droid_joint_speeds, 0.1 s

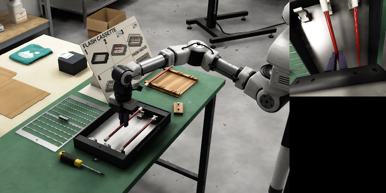R joints 6 103 -92 82 -77 90 -18, 717 335 57, 0 0 -100, -100 -6 0, 9. Torso joints 575. Base. Camera -103 1334 1020, 49 -68 -54, -81 -58 0

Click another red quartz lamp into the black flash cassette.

[0.01, -0.06, -0.05, 0.04, -0.05, -0.07, 0.01, 1.00, 0.000, 0.000, 0.000, 0.00]
